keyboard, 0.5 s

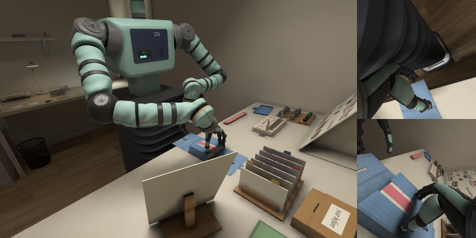R 122 381 568, -1 100 -1, 78 1 63, 68, tips 12 -2 105, 18 79 106, 3 79 106. L 47 391 741, 40 82 -42, 81 -52 -25, 60, tips 13 -3 104, 17 -75 105, 3 -76 105. Base. Camera 422, -2 41 91, 100 6 0

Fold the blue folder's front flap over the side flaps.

R> d2 r5 i1 l1 x1 L> x1
